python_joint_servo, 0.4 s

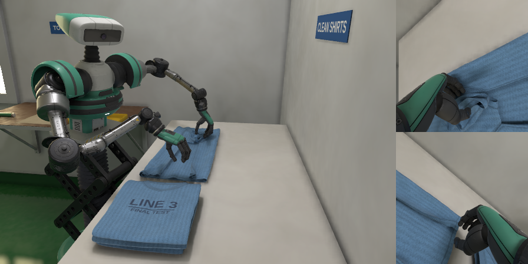R joints 46 35 -62 123 14 -79 57, 458 -20 89, 16 4 -99, 96 24 16, 26, tips 15 26 124, 21 68 125, 4 68 125, -13 68 121, -28 70 109. L joints 20 91 -34 113 70 -66 56, 372 413 41, -40 -17 -90, -79 -44 43, 36, tips 15 -21 124, 21 -72 125, 4 -73 125, -13 -73 122, -28 -76 109. Torso joints 263. Base. Camera 971 -1028 589, -37 87 -32, 92 39 0
right.servo_j([0.796, 0.611, -1.088, 2.147, 0.244, -1.387, 0.987])
right.gripper.move(0.026)
right.move_thumb(0.015, 0.026, 0.124)
right.move_index(0.021, 0.068, 0.125)
right.move_middle(0.004, 0.068, 0.125)
right.move_ring(-0.013, 0.068, 0.121)
right.move_little(-0.028, 0.070, 0.109)
left.servo_j([0.343, 1.581, -0.600, 1.977, 1.229, -1.150, 0.979])
left.gripper.move(0.036)
left.move_thumb(0.015, -0.021, 0.124)
left.move_index(0.021, -0.072, 0.125)
left.move_middle(0.004, -0.073, 0.125)
left.move_ring(-0.013, -0.073, 0.122)
left.move_little(-0.028, -0.076, 0.109)
torso.move(0.263)
base.move(0.000, 0.000, 0.000)

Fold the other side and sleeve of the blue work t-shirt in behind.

right.move_middle(0.005, 0.067, 0.125)
right.move_ring(-0.013, 0.068, 0.122)
right.move_little(-0.027, 0.070, 0.109)
left.servo_j([0.330, 1.593, -0.613, 1.997, 1.218, -1.128, 1.003])
left.gripper.move(0.037)
left.move_thumb(0.015, -0.021, 0.125)
left.move_middle(0.004, -0.072, 0.125)
left.move_little(-0.028, -0.075, 0.109)
